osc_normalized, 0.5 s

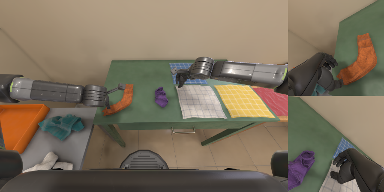R 503 -215 967, 0 0 -100, 100 1 0, 20, tips 15 29 124, 21 64 125, 4 65 125, -13 65 121, -28 67 109. L 381 206 943, 0 0 -100, -86 -50 0, 47, tips 15 -16 124, 21 -78 126, 4 -78 125, -13 -78 122, -27 -81 109. Base. Head 0 52. Camera 75 0 1414, 60 0 -80, 0 -100 0

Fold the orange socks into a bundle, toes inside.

[0.000, 0.000, 0.000, 0.000, 0.000, 0.000, 0.59, 0.000, 0.000, 0.000, 0.000, 0.000, 0.000, 0.000, 0.000, 0.000, 0.000, 0.000, 0.000, 0.000, 0.000, 0.000, -0.010, 0.022, -0.003, 0.001, 0.004, -0.295, 0.40, 0.004, -0.063, -0.009, 0.000, 0.056, -0.006, 0.000, 0.031, 0.000, 0.000, 0.039, 0.000, 0.000, 0.040, 0.000, 0.000, 0.000, 0.000, 0.000, 0.000]
